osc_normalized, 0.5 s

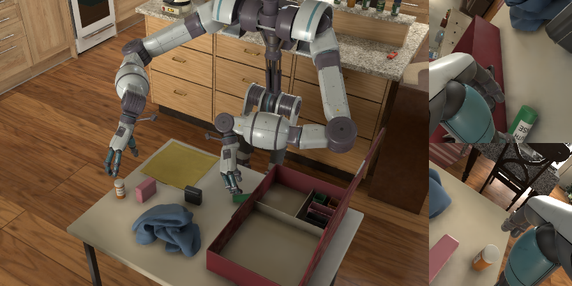R 749 -269 149, 0 0 -100, 100 0 0, 119, tips 21 -14 152, 30 130 154, 6 130 155. L 558 149 88, -14 39 -91, -94 -34 0, 56, tips 21 -20 153, 30 -96 155, 6 -96 155. Base. Camera 1819 787 1360, -69 -41 -60, -52 86 1

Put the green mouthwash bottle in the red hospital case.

[0.000, 0.000, 0.000, 0.000, 0.000, 0.000, -1.00, 0.000, 0.000, 0.000, 0.000, 0.000, 0.000, 0.000, 0.000, 0.000, -0.007, 0.015, -0.075, 0.000, 0.000, 0.000, 0.06, 0.000, 0.000, 0.000, 0.000, 0.000, 0.000, 0.000, 0.000, 0.000, 0.000, 0.000, 0.000]
